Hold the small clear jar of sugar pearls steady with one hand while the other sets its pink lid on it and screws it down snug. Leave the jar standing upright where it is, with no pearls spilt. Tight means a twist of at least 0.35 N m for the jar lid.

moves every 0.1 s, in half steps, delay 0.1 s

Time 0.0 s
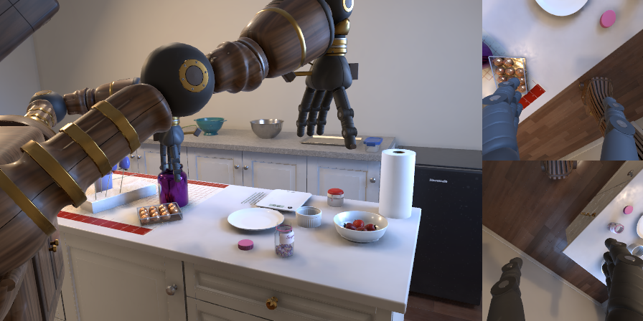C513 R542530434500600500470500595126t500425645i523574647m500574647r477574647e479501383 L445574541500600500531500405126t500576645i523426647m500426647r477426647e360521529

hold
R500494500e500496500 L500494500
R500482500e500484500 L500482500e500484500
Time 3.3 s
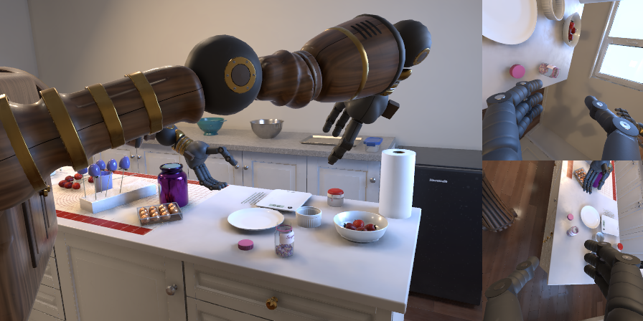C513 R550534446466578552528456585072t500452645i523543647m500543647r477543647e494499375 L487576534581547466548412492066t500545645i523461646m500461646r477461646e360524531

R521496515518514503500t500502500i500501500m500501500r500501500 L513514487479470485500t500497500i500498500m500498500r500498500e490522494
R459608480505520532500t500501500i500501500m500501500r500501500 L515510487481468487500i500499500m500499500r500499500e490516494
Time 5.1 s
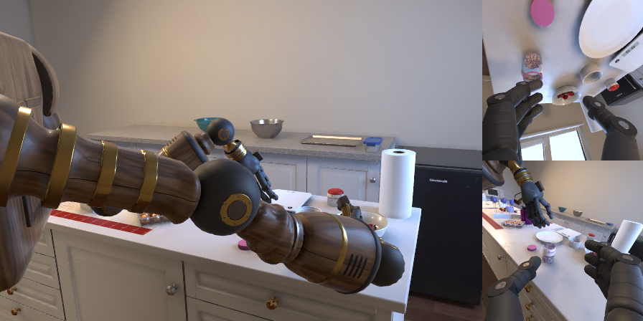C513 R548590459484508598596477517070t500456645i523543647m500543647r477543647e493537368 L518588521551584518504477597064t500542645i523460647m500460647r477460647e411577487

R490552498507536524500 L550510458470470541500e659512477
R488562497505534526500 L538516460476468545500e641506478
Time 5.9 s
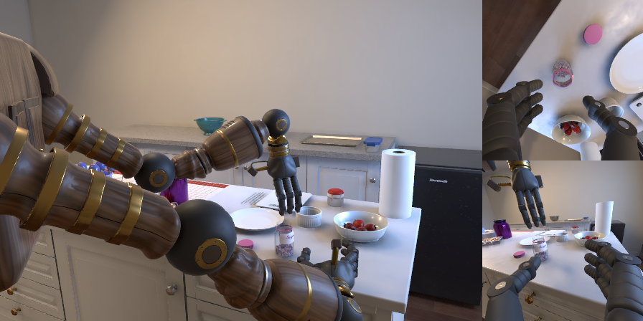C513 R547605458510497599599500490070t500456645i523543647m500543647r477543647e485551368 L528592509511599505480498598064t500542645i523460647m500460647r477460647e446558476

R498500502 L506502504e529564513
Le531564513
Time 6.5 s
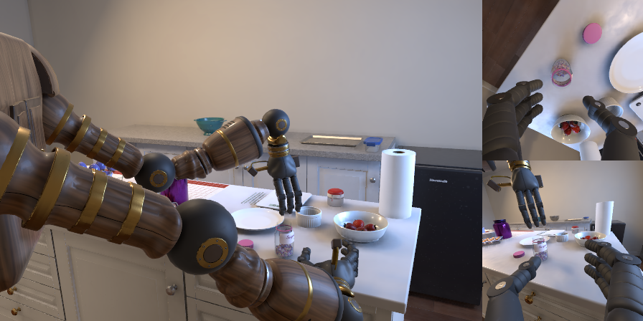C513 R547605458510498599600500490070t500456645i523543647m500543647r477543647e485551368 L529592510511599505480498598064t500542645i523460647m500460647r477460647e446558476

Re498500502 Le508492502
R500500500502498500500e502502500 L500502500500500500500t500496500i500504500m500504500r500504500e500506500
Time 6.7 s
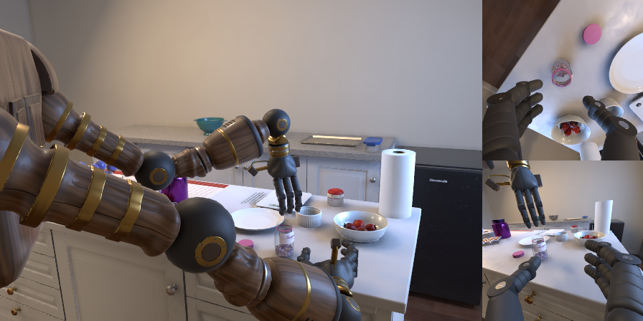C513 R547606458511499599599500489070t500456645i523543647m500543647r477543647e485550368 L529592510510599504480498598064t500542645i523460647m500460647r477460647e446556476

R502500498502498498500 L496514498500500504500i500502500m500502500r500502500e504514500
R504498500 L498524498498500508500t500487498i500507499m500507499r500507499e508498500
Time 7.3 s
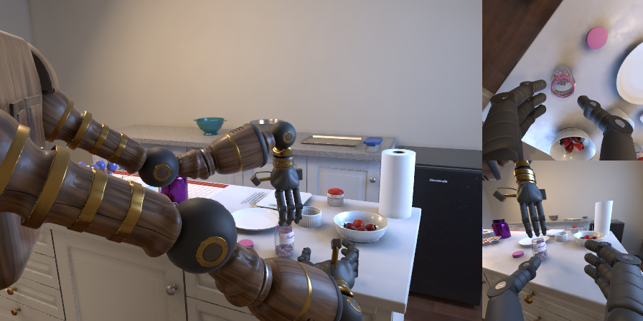C513 R548606458511498599599500489070t500456645i523543647m500543647r477543647e485550368 L529603509502600501480500598047t500531644i523467646m500467646r477467646e448554476

L500528500t500491501i500510500m500510500r500510500
L500516500i500512500m500512500r500512500
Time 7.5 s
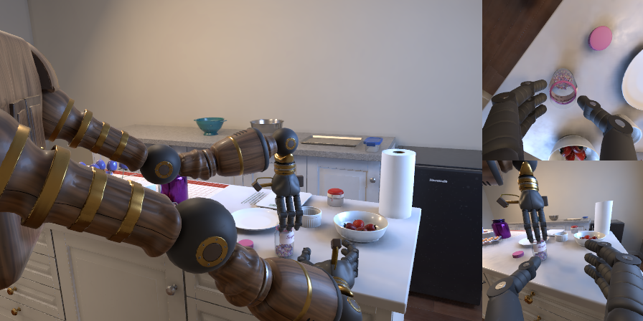C513 R548606458511498599599500489070t500456645i523543647m500543647r477543647e485550368 L529607509500600500480500598047t500532644i523468647m500468647r477468647e449553476

L498508500t500489500i500512500m500512500r500512500
L498504500t500502500i500511500m500499500r500511500
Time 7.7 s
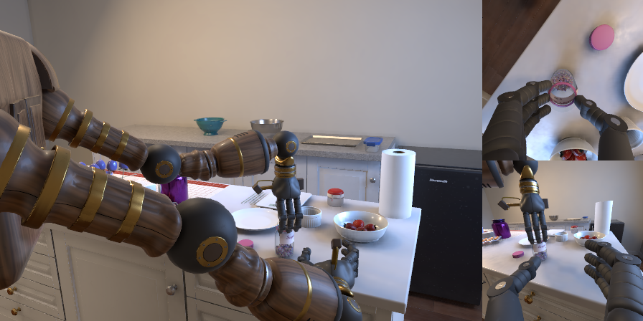C513 R548606458511498599599500489070t500456645i523543647m500543647r477543647e485550368 L529608509500600500480500598036t500527645i523476647m500473647r477476647e450552476

Lt500490497i500502499m500506498r500502499
Lt500480492i500504497m500512496r500504497
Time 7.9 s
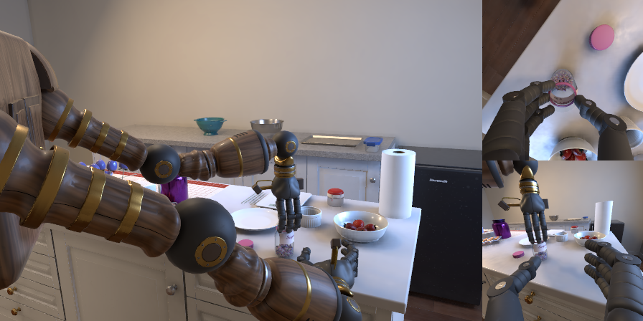C513 R547605458511498599599500489070t500456645i523543647m500543647r477543647e485550368 L529608509500600500480500598037t500528645i523480647m500473647r477482647e449552476

Lt500471488i500508496m500516495r500507496
Lt500474489i500510496m500518495
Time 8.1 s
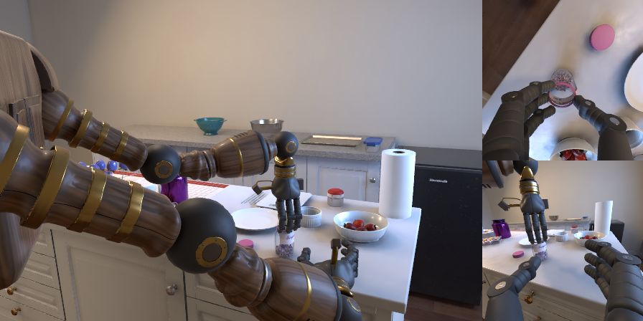C513 R548606458511498599599500489070t500456645i523543647m500543647r477543647e485550368 L529609509500600500480500598035t500524644i523479646m500472647r477483645e449553476

Lt500476490i500513496m500522494r500506498
Li500515496m500524494
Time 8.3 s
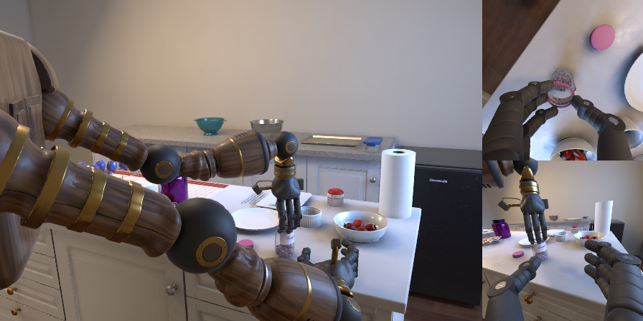C513 R548606458511498599599500489070t500456645i523543647m500543647r477543647e485550368 L529608509500600500480500598034t500522643i523477646m500470647r477487643e449553476

Lr500502500
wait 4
L500488500
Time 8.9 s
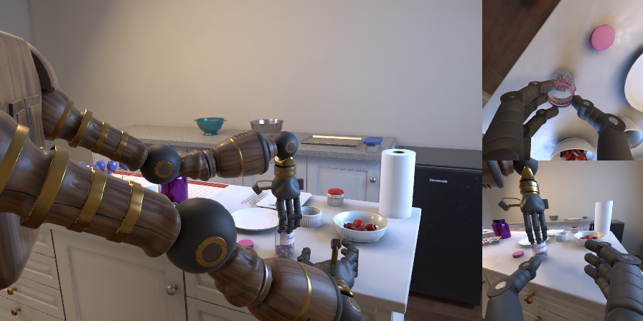C513 R548606458511498599599500489070t500456645i523543647m500543647r477543647e485550368 L529608509500600499480501598034t500522643i523478646m500470647r477488644e449552476

L500470500
L504446494t500480492i500513495m500523493r500501499
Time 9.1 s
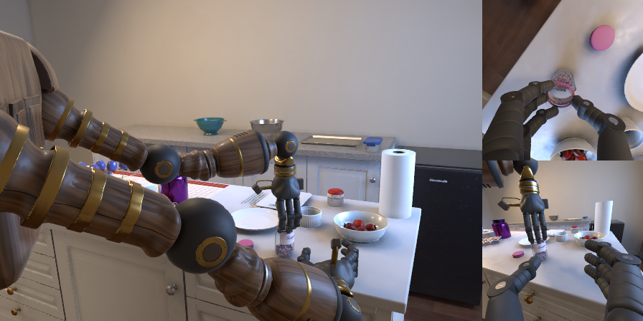C513 R548606458511498599599500489070t500456645i523543647m500543647r477543647e485550368 L529608509500600499480501598034t500522643i523478646m500470647r477488644e449552476

L509430482t500486495i500510496m500520494r500498500
L522432459t500483494i500512496m500521494r500499500
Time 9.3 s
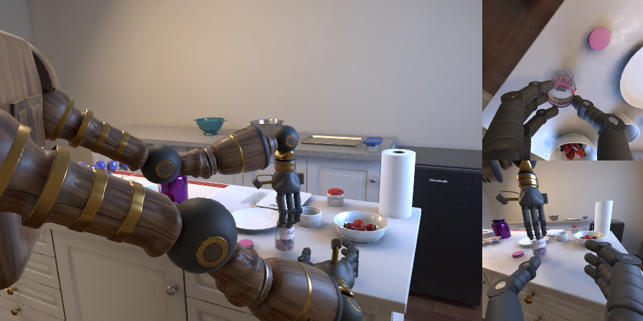C513 R548606458511498599599500489070t500456645i523543647m500543647r477543647e485550368 L529602509500600500480500598034t500522643i523478646m500470647r477488644e450552476

L535448436t500480493i500513496m500523494r500502500
L543470422498500502500t500477491i500514496m500523493r500504499
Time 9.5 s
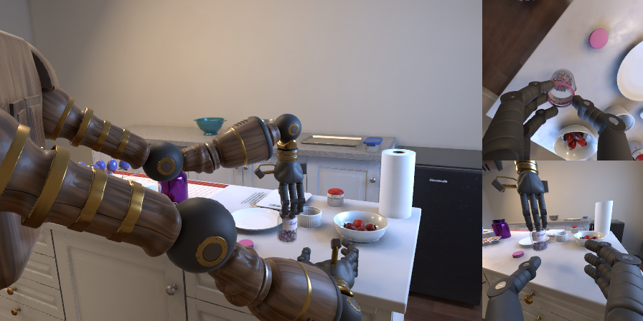C513 R548606458511498599599500489070t500456645i523543647m500543647r477543647e485550368 L531595505501600500480500598034t500522644i523478646m500471647r477487644e452550474

L547488418496500500500
L547498422m500523493r500502499
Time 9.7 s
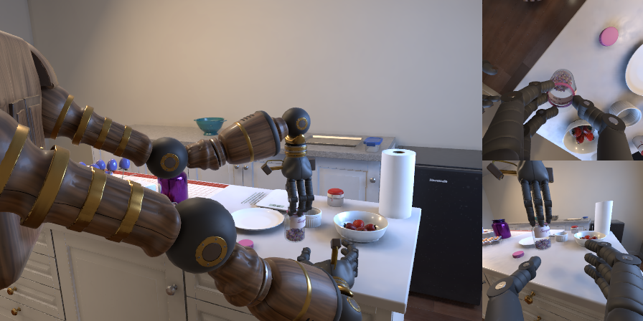C513 R548606458511498599599500489070t500456645i523543647m500543647r477543647e485550368 L536591496500600499480501598034t500522644i523478646m500471647r477488644e456547470

L543498428496500498500i500514495
L535496436
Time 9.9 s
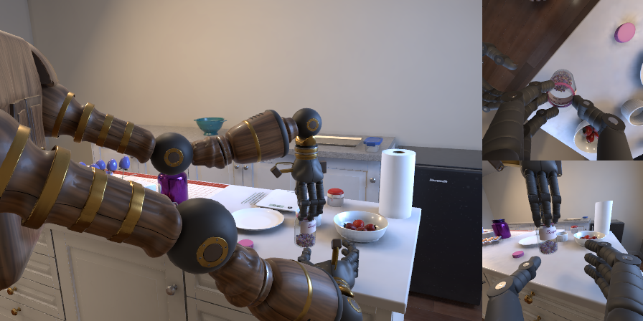C513 R548606458511498599599500489070t500456645i523543647m500543647r477543647e485550368 L542591487500600498480502598034t500522644i523478646m500471647r477488643e460543465

L528498449496500498500
L520498463
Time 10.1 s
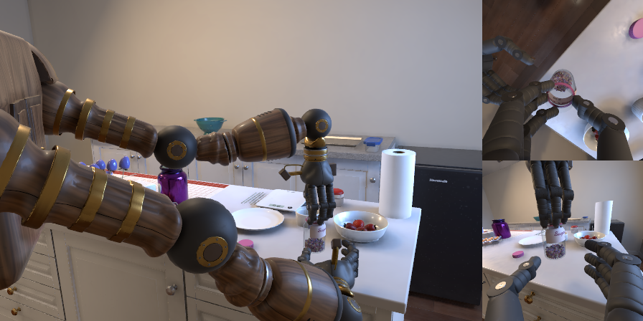C513 R548606458511498599599500489070t500456645i523543647m500543647r477543647e485550368 L546591480500600497480503598034t500522644i523478646m500471647r477488643e462539462

L513498473
L505500488
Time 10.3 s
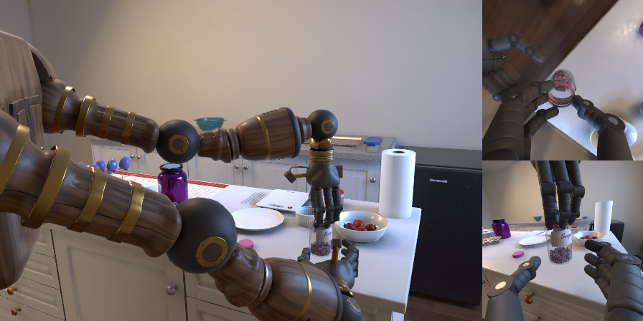C513 R548606458511498599599500489070t500456645i523543647m500543647r477543647e485550368 L548591476501600495480505598034t500522644i523478646m500471647r477488643e464535460

hold
hold
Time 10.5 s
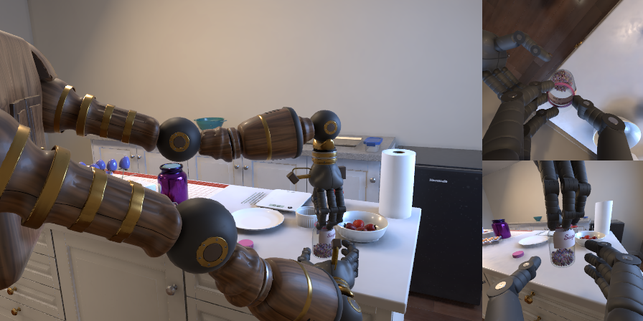C513 R548606458511498599599500489070t500456645i523543647m500543647r477543647e485550368 L549591474501600495480505598034t500522644i523478646m500471647r477488643e465534459

hold
hold
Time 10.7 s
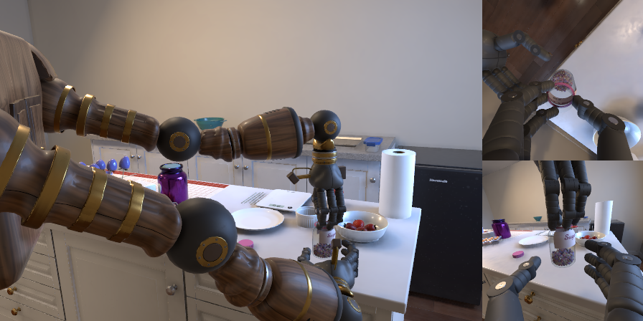C513 R548606458511498599599500489070t500456645i523543647m500543647r477543647e485550368 L549591474501600495480505598034t500522644i523478646m500471647r477488643e465534459

L500498498
L500498490
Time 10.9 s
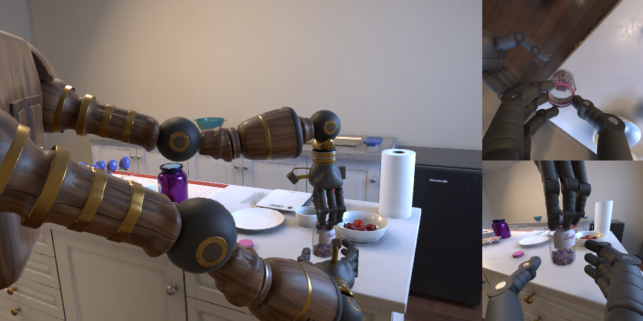C513 R548606458511498599599500489070t500456645i523543647m500543647r477543647e485550368 L549591474501600495480505598034t500522644i523478646m500471647r477488643e465535459

L499500474
L496502458
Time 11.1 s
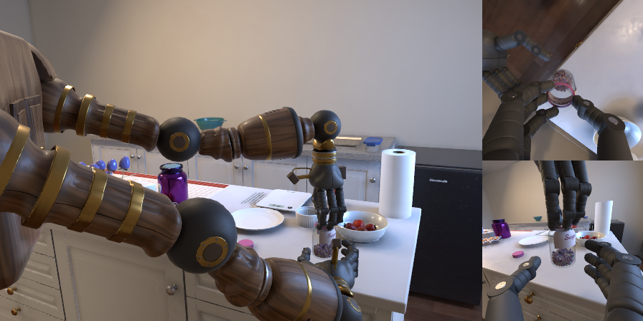C513 R548606458511498599599500489070t500456645i523543647m500543647r477543647e485550368 L549591473501600495480505598034t500522644i523478646m500471647r477488643e465535459

L494502448
L496502452
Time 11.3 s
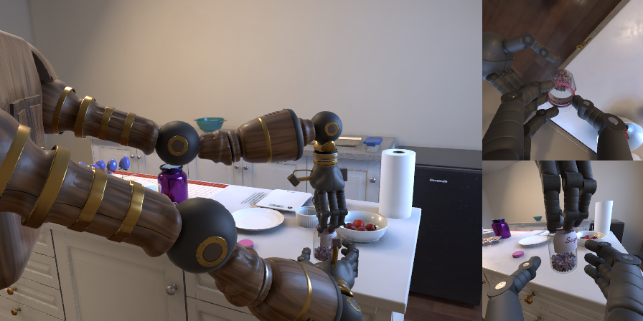C513 R548606458511498599599500489070t500456645i523543647m500543647r477543647e485550368 L549591469501600495480505598034t500522644i523478646m500471647r477488643e464537456

L497502466
Rt500505500i500495500m500495500r500495500 L497500480
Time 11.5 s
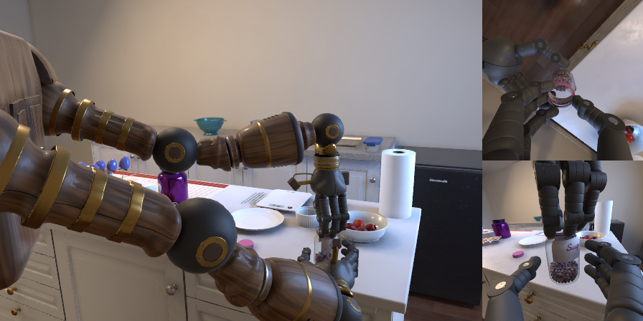C513 R548606458511498599599500489070t500456645i523543647m500543647r477543647e485550368 L549592463501600495480505598034t500522644i523478646m500471647r477488643e463540453

L498500492
Ri500495500m500495500r500495500
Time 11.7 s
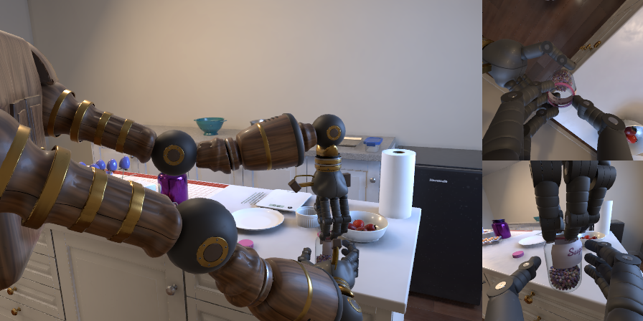C513 R548606458511498599599500489068t500456645i523542647m500542647r477542647e485550368 L549592461501600496480505598034t500522644i523478646m500471647r477488643e463541451

R498498500t500505500i500495500m500495500r500495500
R500500498500500500500t500505500i500495500m500495500r500495500 L500498496t500478491m500524492
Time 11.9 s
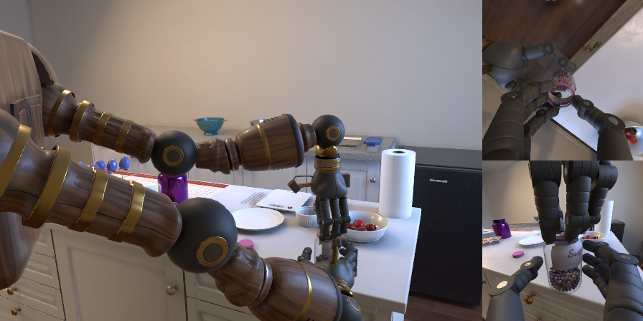C513 R547606459511498599599500489062t500459645i523539647m500539647r477539647e485550368 L548592461501600495480505598034t500522644i523478646m500471647r477488643e463541451

R502500496t500505500i500495500m500495500r500495500
Rt500505500i500495500m500495500r500495500
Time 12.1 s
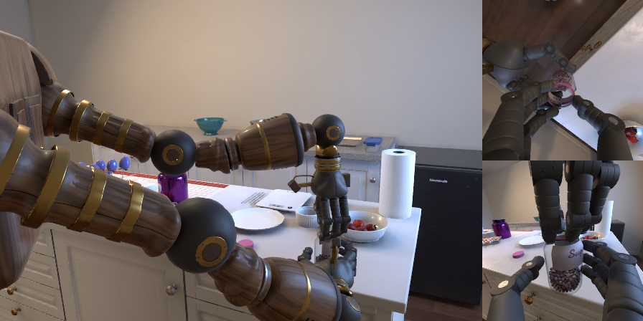C513 R547606459511498599599500489057t500462645i523536647m500536647r477536647e485551368 L548592461501600495480505598034t500522644i523478646m500471647r477488643e463540451

Rt500505500i500501500m500495500r500495500
Rt500501500i500499500m500499500r500499500
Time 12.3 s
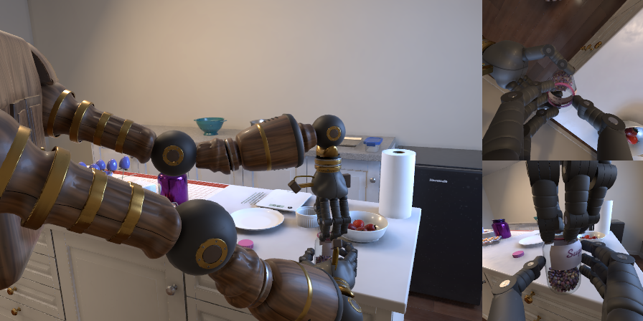C513 R548606458511498599599500489052t500464645i523534647m500534647r477534647e485551368 L548592460501600495480505598034t500522644i523478646m500471647r477488643e463540451

Rt500511498i500494499m500495499r500495499
R496498502t500522494i500488498m500489498r500489498
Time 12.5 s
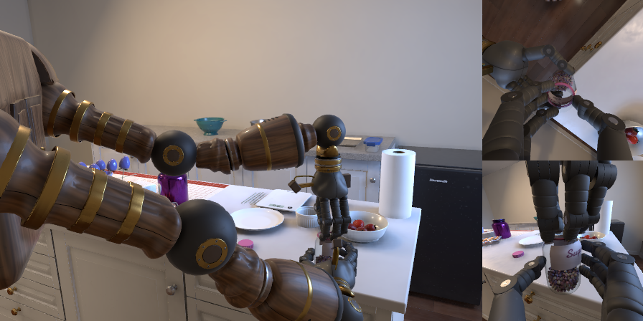C513 R548606458511498599599500489051t500465645i523535647m500534647r477533647e485551368 L548592460501600495480505598034t500522644i523478646m500471647r477488643e463540451

Rt500529490i500484496m500484496r500485496
Rt500527491
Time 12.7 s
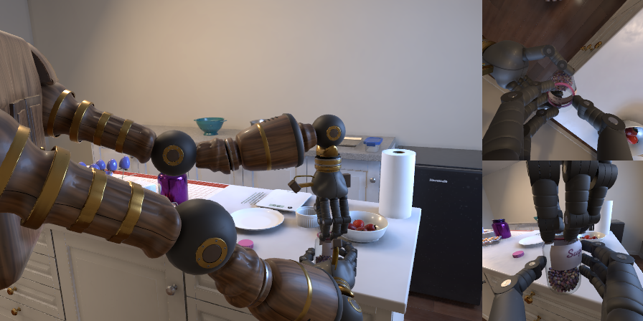C513 R548606458511498599599500489049t500467645i523534647m500533647r477533647e485551368 L548592460501600495480505598034t500522644i523478646m500471647r477488643e463541451

Rt500527490i500483496m500482496r500483496 Lt500489496i500507498m500513497r500501499
Rt500527491i500483497 L500498502500500500500t500501500i500501500m500501500r500501500
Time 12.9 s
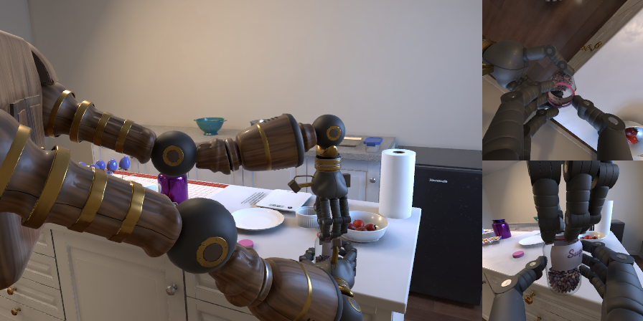C513 R548606458511498599599500489047t500468645i523534646m500533646r477532646e485550368 L548592460501600495480505598034t500522644i523478646m500471647r477488643e463541451

Lt500501500i500499500m500499500r500498500
R500500498 L500498500t500502500i500497500m500497500r500497500
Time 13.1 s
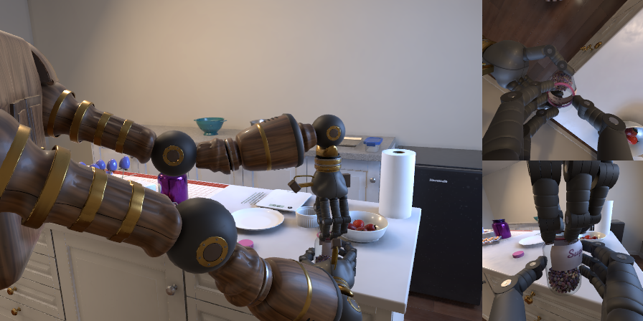C513 R548606458511498599599500489047t500468645i523534646m500533646r477532646e485550368 L548592461501600495480505598036t500523644i523478646m500470647r477488643e463540451

R500500498 Lt500503500i500496500m500496500r500495500
Lt500508500i500491500m500493500r500486502
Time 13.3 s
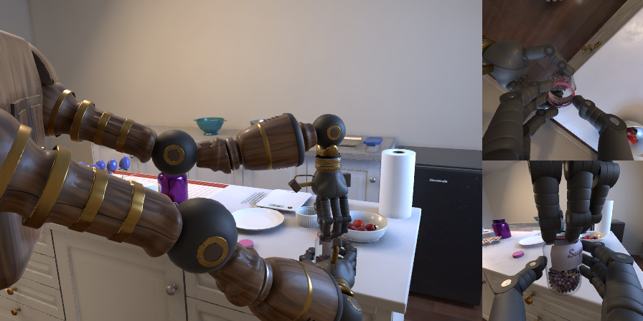C513 R548606459511498599599500489047t500468645i523534647m500533646r477532646e485551368 L549592461501600495480505598039t500525644i523476647m500468647r477486643e463540451

Lt500514501i500484500m500488500r500479503
R498498500 L498498500t500513501i500488500m500493500r500481503
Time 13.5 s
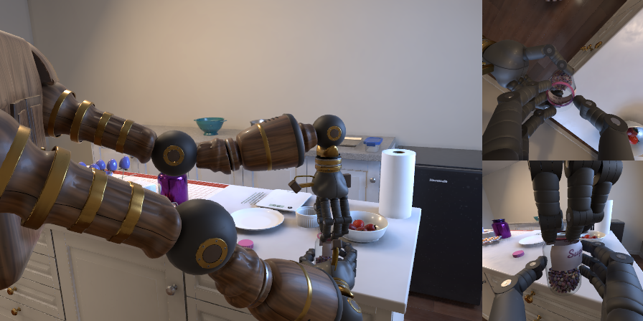C513 R548606458511498599599500489047t500468645i523533647m500533646r477532646e485551368 L548592460501600495480505598044t500527644i523473647m500466647r477482644e463540451

R502500502 L500492504i500493500m500499499r500487501
R502500504 L500480506t500505500
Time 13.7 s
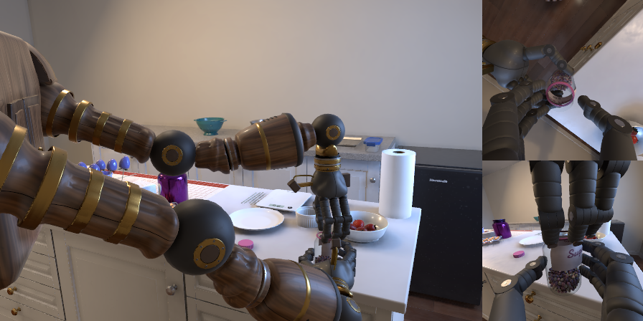C513 R547606458511498599599500489047t500468645i523533647m500533646r477532646e485551368 L548592460501600495480505598059t500536645i523463647m500459647r477468646e463540451

L491470514500494500500
Re506492502 L473466529500480500500
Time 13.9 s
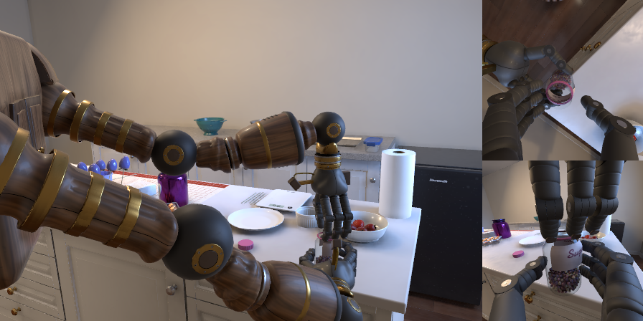C513 R548606458511498599599500489047t500468645i523533647m500533646r477532646e484552368 L548590461501600495480505598061t500539645i523461647m500460647r477463646e463540451

L458474548498464500500r500499500
R500496498 L448488560498452500500
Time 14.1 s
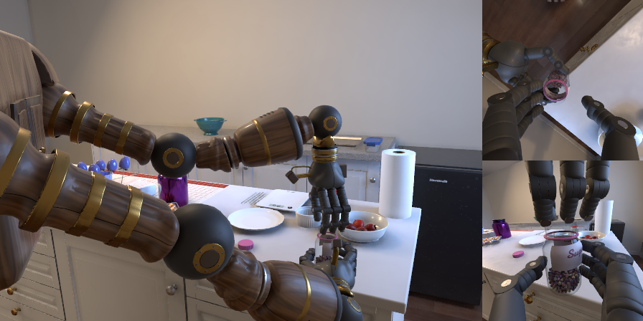C513 R548606458510498599599500490047t500468645i523533647m500533646r477532646e484552368 L546586464501600495473505596062t500540645i523461647m500461646r477462646e462543452

R500498500 L445504568500442498500
L445518570500440496500
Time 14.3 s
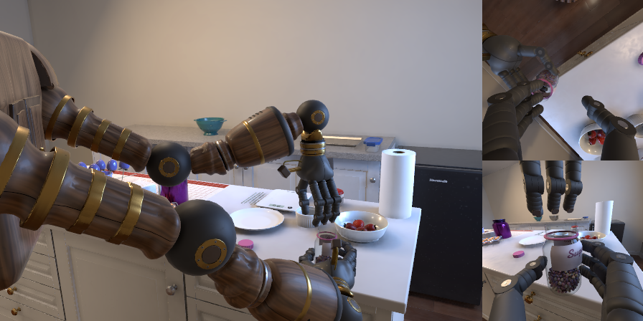C513 R548606458510498599599500489047t500468645i523533647m500533646r477532646e485551368 L540584471503600495456506589062t500540645i523461647m500461646r477462646e458549456

L445526568500440496500
L447532564500440500500
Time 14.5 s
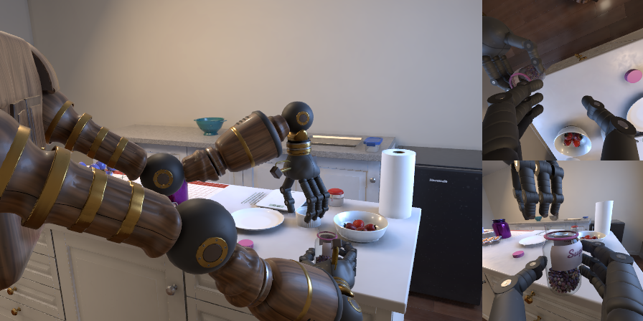C513 R548606458511498599599500489047t500468645i523533647m500533646r477532646e485551368 L534586479506600496436507576062t500540645i523461647m500461646r477461646e453556460

L449538562498440504500
L451540564496440506500
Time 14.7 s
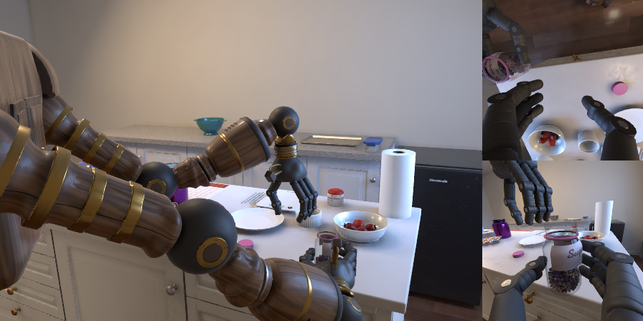C513 R548606458510498599599500489047t500468645i523533647m500533646r477532646e485551368 L528590486507600497420507559062t500540645i523461647m500461646r477461646e447561464

L451542564496440508500
L451542564498440506500
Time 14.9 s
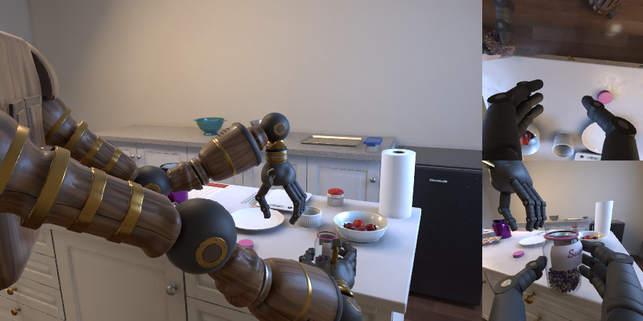C513 R548606458511498599599500489047t500468645i523533647m500533646r477532646e485551368 L523595493505600497408506539062t500540645i523461647m500461646r477461646e443564469

L449542562500440504500
L449540562500440504500
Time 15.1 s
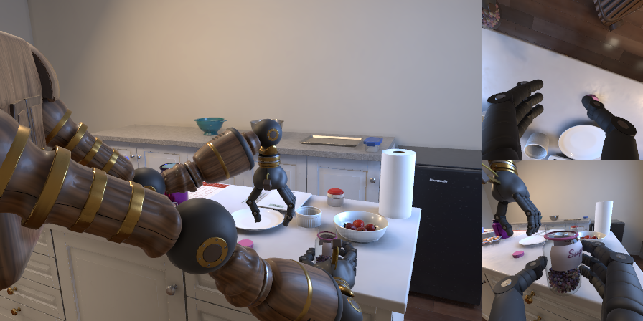C513 R548606458511498599599500489047t500468645i523533647m500533646r477532646e485551368 L517600501503600497401504517062t500540645i523461647m500461646r477461646e438566473

L450538560500440504500
L454534556500438502500
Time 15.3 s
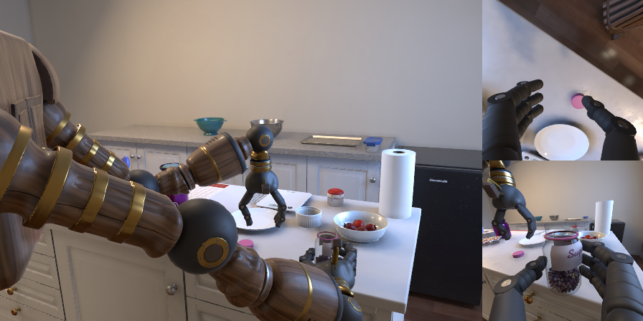C513 R548606459510498599599500490047t500468645i523533647m500533646r477532646e485551368 L511604508502600498400502493062t500540645i523461647m500461646r477461646e433568478

R502500498 L462532548500440502500
L472526539502440502500
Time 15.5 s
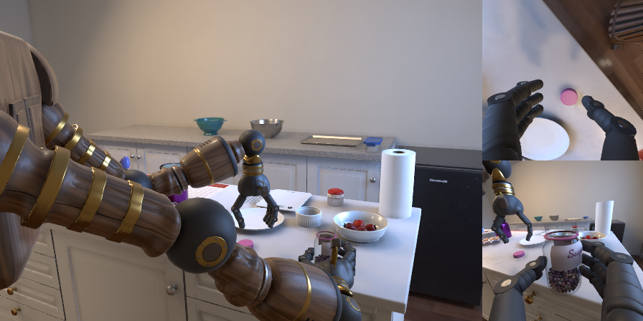C513 R547606458510498599599500490047t500468645i523533647m500533646r477532646e485551368 L506608514502600498405501469062t500540645i523461647m500461646r477461646e428570482

L475520529502446504500
L481514523500460502500
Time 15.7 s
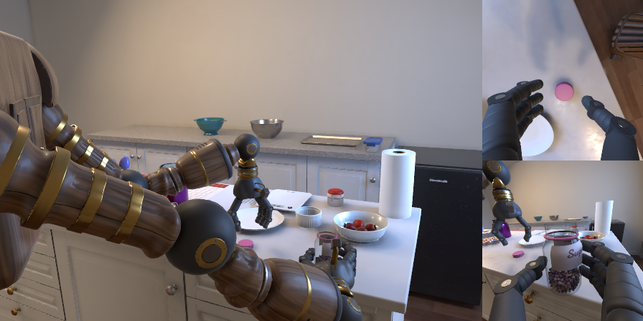C513 R548606458511498599599500489047t500468645i523533647m500533646r477532646e485551368 L503612519501600499414500448062t500540645i523461647m500461646r477461646e425570485

L489508514500476500500
L494502506502490500500
